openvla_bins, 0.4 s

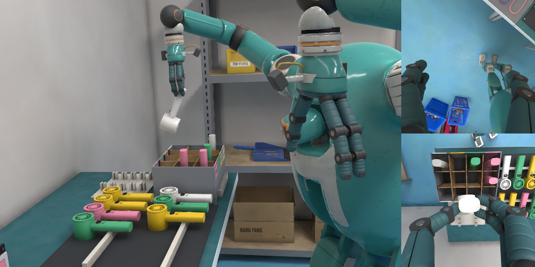R -67 -140 1367, 11 97 20, -14 22 -97, 21, tips 0 -19 144, 12 21 147, -12 17 146. L 176 31 626, 5 97 23, -34 -20 92, 126, tips 0 75 145, 12 -74 147, -12 -74 147. Base. Camera 497, -5 -97 -23

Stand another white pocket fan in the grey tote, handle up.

151 114 191 121 135 94 12 128 128 128 128 128 128 128 128 128 128 128 128 128 128 128 255 128 128 128 128 128 128 128 128 128 128 128 128
